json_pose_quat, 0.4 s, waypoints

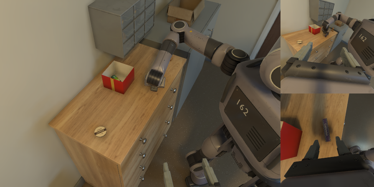R 318 -430 79, -25 -55 -79, -91 42 0, 55. L 427 99 323, -19 -94 -28, -98 19 4, 94. Camera 603 270 864, -18 -63 -75, -96 28 0
{"right": {"position": [0.318, -0.430, 0.079], "rotation": [0.269, 0.511, -0.798, 0.174], "gripper": 0.055}, "left": {"position": [0.427, 0.099, 0.323], "rotation": [0.472, 0.521, -0.609, 0.367], "gripper": 0.094}}

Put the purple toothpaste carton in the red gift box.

{"right": {"position": [0.303, -0.462, 0.029], "rotation": [0.270, 0.515, -0.795, 0.172]}}
